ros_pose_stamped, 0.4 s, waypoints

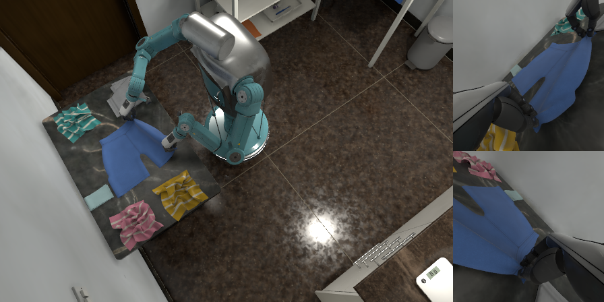R 572 -157 812, -1 0 -100, 100 6 -1, 1, tips 17 37 125, 22 52 126, 9 53 126. L 489 128 837, -1 0 -100, -100 8 1, 0, tips 16 -38 125, 21 -52 126, 5 -50 124. Base. Camera 605 839 2409, -19 -32 -93, -81 58 -3
right_pose: {position: {x: 0.5718, y: -0.1565, z: 0.8118}, orientation: {x: -0.686, y: -0.727, z: 0.002, w: 0.001}}
right_gripper: {position: 0.0006}
right_thumb: {thumb_x: 0.0168, thumb_y: 0.0370, thumb_z: 0.1253}
right_index: {index_x: 0.0218, index_y: 0.0524, index_z: 0.1260}
right_middle: {middle_x: 0.0088, middle_y: 0.0529, middle_z: 0.1257}
left_pose: {position: {x: 0.4894, y: 0.1283, z: 0.8367}, orientation: {x: 0.678, y: -0.735, z: -0.003, w: 0.003}}
left_gripper: {position: 0.0000}
left_thumb: {thumb_x: 0.0159, thumb_y: -0.0377, thumb_z: 0.1253}
left_index: {index_x: 0.0213, index_y: -0.0521, index_z: 0.1262}
left_middle: {middle_x: 0.0053, middle_y: -0.0498, middle_z: 0.1244}
base: {forward: 0.0000, left: 0.0000, turn_left: 0.000}

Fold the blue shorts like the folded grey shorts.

right_pose: {position: {x: 0.5802, y: -0.1561, z: 0.8232}, orientation: {x: -0.686, y: -0.727, z: 0.000, w: -0.001}}
right_gripper: {position: 0.0000}
right_thumb: {thumb_x: 0.0205, thumb_y: 0.0771, thumb_z: 0.1041}
right_index: {index_x: 0.0184, index_y: 0.0272, index_z: 0.1128}
right_middle: {middle_x: 0.0048, middle_y: 0.0404, middle_z: 0.1189}
left_pose: {position: {x: 0.5084, y: 0.1299, z: 0.8582}, orientation: {x: 0.678, y: -0.735, z: -0.002, w: -0.001}}
left_thumb: {thumb_x: 0.0203, thumb_y: -0.0782, thumb_z: 0.1036}
left_index: {index_x: 0.0181, index_y: -0.0248, index_z: 0.1117}
left_middle: {middle_x: 0.0052, middle_y: -0.0387, middle_z: 0.1178}
base: {forward: 0.0002, left: 0.0001, turn_left: 0.000}
